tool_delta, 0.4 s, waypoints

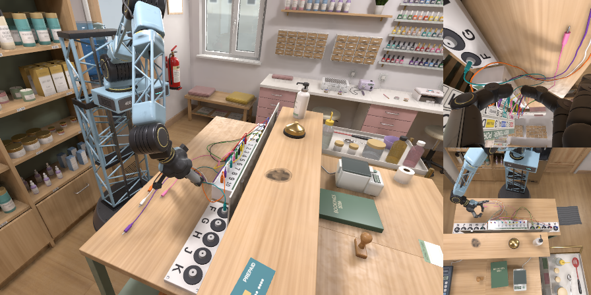R -91 559 682, 34 84 43, -78 -1 63, 13, tips 0 -20 158, 30 124 158, 0 17 160, -30 125 156. Camera 682, 2 52 85, 100 -4 0

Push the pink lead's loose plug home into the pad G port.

R518575522488552480501t500500500i500501499m500499500r500500501
